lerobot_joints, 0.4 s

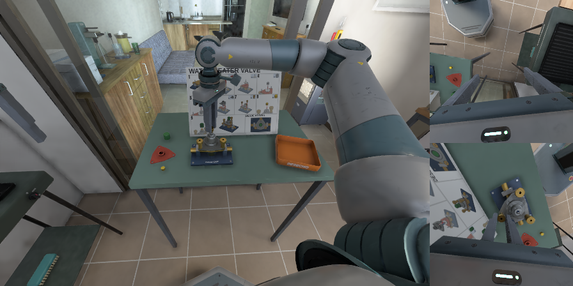R joints 107 40 -95 104 -77 92 -152, 587 -200 107, 0 0 -100, -59 81 0, 23. L joints 131 50 -109 103 117 -97 50, 542 315 236, 0 0 -100, 0 100 0, 128. Torso joints 576. Camera 132 -31 467, 68 -28 -68, -38 -93 0
{"right_j1.pos": 106.6, "right_j2.pos": 39.8, "right_j3.pos": -95.4, "right_j4.pos": 104.3, "right_j5.pos": -76.7, "right_j6.pos": 91.9, "right_j7.pos": -152.2, "right_grip.pos": 18, "left_j1.pos": 131.1, "left_j2.pos": 50.3, "left_j3.pos": -109.4, "left_j4.pos": 102.8, "left_j5.pos": 117.5, "left_j6.pos": -97.4, "left_j7.pos": 49.8, "left_grip.pos": 100, "t1.pos": 576.1}

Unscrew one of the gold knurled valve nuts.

{"right_j1.pos": 108.6, "right_j2.pos": 39.6, "right_j3.pos": -98.5, "right_j4.pos": 104.4, "right_j5.pos": -75.6, "right_j6.pos": 89.7, "right_j7.pos": -110.5, "right_grip.pos": 30, "left_j1.pos": 131.0, "left_j2.pos": 50.3, "left_j3.pos": -109.4, "left_j4.pos": 102.8, "left_j5.pos": 117.4, "left_j6.pos": -97.3, "left_j7.pos": 49.8, "left_grip.pos": 100, "t1.pos": 576.6}
